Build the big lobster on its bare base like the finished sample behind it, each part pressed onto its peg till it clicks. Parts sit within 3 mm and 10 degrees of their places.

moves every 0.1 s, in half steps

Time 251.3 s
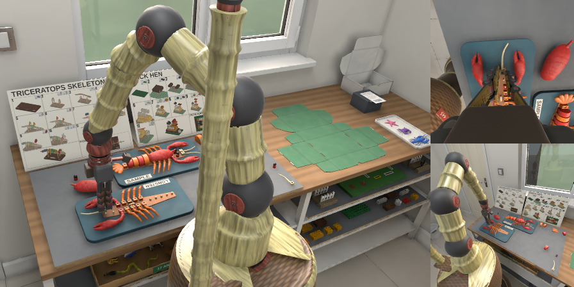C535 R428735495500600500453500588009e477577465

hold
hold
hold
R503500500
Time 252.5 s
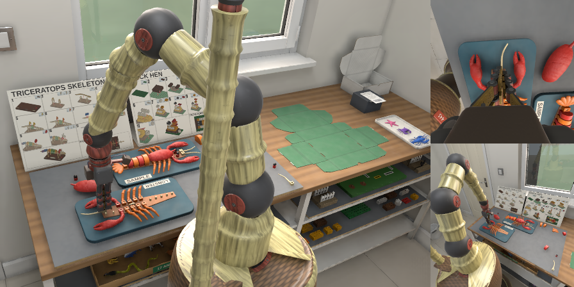C535 R428737496500600500453500588000e475578466

R511444504
R524430506500504500500
R550448515500512500500
R579476527500518500500
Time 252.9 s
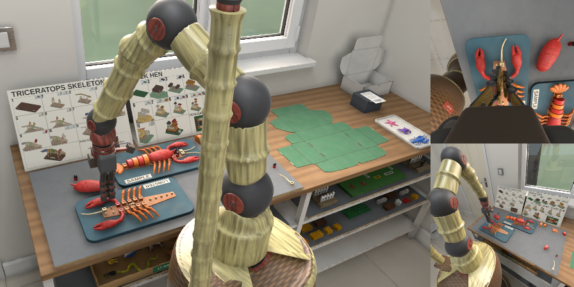C535 R433725497500600500457500590005e484571463

R601494537500526500500
R614496544499530498500
R620498544499534498500
R622498543500536500500
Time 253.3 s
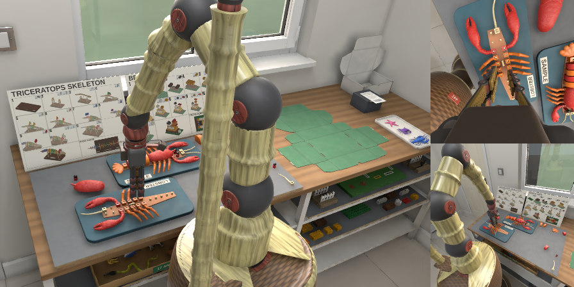C535 R457725506499600499477501597026e497567466

R623498542502536499500
R623498544502538499500
R621498546500540497500
R623498544502540496500
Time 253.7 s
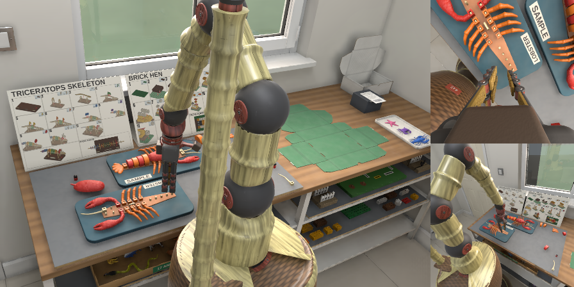C535 R483725515498600499505501600026e510565470

R622498543502542496500
R622498543500542497500
R622498543500542497500
R623498544502542496500
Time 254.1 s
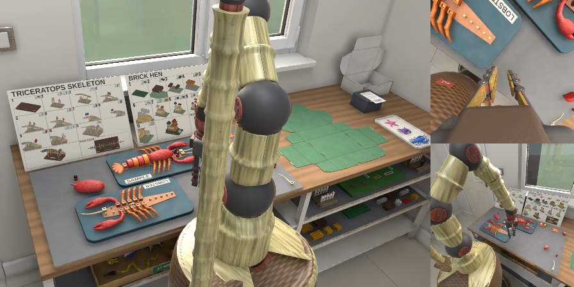C535 R509725524498600499536501593026e522565473

R622498543502540496500
R622498543502540496500
R622496543500538497500
R622498543500538497500
